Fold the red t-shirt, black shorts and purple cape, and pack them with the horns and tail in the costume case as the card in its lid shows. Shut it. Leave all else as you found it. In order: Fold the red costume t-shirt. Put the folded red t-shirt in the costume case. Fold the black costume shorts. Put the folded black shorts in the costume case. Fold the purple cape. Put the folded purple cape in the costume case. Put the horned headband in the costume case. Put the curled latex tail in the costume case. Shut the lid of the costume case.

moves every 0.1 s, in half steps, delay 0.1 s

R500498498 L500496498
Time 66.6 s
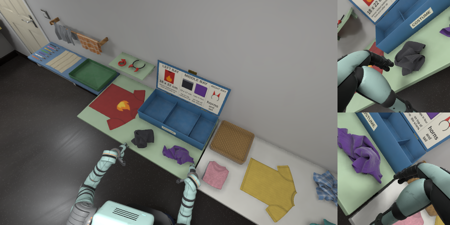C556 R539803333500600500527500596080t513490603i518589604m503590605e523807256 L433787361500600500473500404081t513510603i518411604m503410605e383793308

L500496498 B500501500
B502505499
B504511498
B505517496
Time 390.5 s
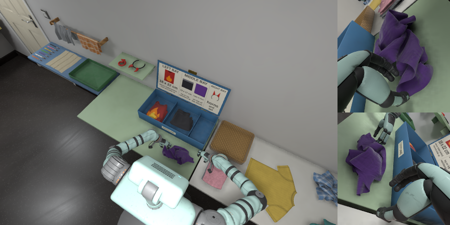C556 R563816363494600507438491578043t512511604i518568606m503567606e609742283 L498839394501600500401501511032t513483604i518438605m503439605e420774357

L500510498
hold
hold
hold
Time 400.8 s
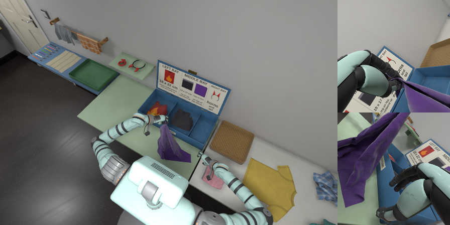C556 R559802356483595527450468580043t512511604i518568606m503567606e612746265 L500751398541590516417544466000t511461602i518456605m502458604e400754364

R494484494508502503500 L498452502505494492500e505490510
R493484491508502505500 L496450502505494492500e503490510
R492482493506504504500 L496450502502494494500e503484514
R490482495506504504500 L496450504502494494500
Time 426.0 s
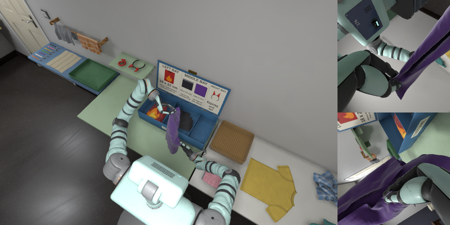C556 R524784380439427531457563565000t512537605i518540605m503537605e585746310 L511703389597525495510480597000t511461602i518456605m502457604e432737387

R517488485509502481500
R515488487507502482500e518474499
R511490489505500486500
R509492493503500488500
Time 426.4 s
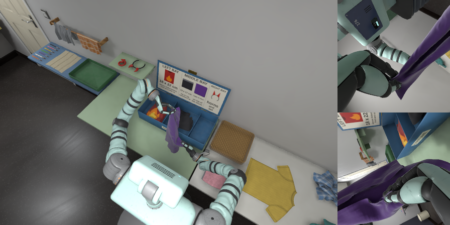C556 R528782377430434528468564569000t512537605i518540605m503537605e591741309 L511702389597525495510479597000t511461602i518456605m502457604e432737387

hold
hold
R500498496502500500500
hold
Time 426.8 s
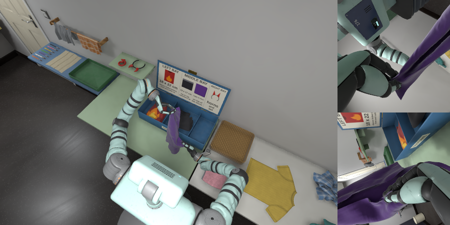C556 R528782377427437528470565570000t512537605i518540605m503537605e592738309 L511703389597525495510480597000t511461602i518456605m502457604e432737387

hold
hold
hold
hold
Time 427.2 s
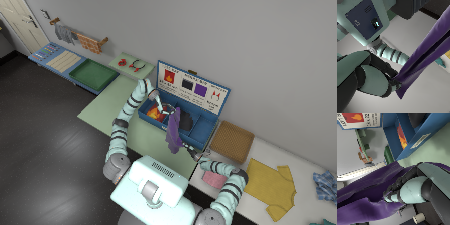C556 R528782377427437527470565570000t512537605i518540605m503537605e592739309 L511703389597525495510479597000t511461602i518456605m502457604e432737387

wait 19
Ri496478487
hold
hold
hold
hold
hold
hold
hold
hold
hold
hold
B499505500
B496514500
B492524500
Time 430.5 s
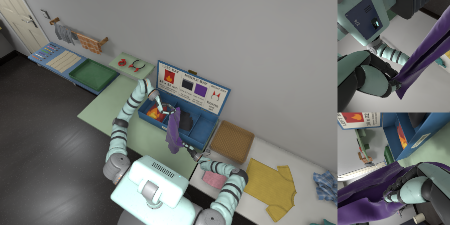C556 R528782377428437527470565570000t512537605i518540605m503537605e591739309 L511702389597525495510479597000t511461602i518456605m502457604e432737388

B489534500
B487543499
B485550499
B483556500
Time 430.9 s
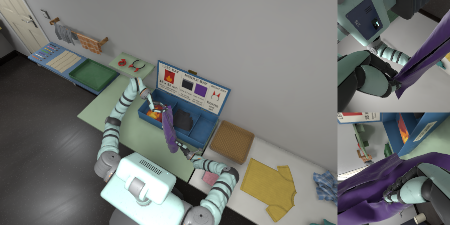C556 R514782380428437527470564570000t512537605i518540605m503537605e577739313 L497702393597525495510479597000t511461602i518456605m502457604e417737391

B482559500
B481561500
B481562500
B481561499
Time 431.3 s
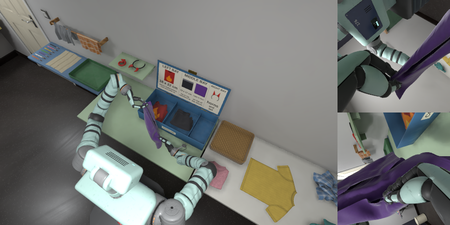C556 R484782388428437527470565570000t512537605i518540605m503537605e544739321 L467703401597525495510480597000t511461602i518456605m502457604e384737400

B482557499
B484552500
B486545500
B489537500
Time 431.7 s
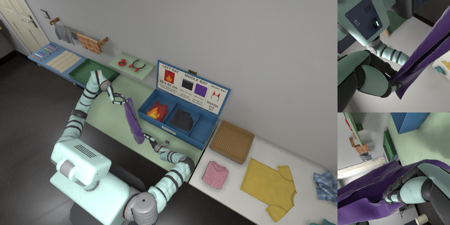C556 R460782393427437528471565570000t512537605i518540605m503537605e525739325 L443703406597524495510480597000t511461602i518456605m502457604e365737404

B492528500
B494518500
B497508500
R504496494
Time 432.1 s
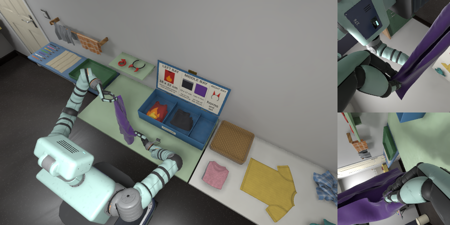C556 R447782397427437528471565570000t512537605i518540605m503537605e512739328 L430703410597524495511480597000t511461602i518456605m502457604e353737408

hold
hold
hold
hold
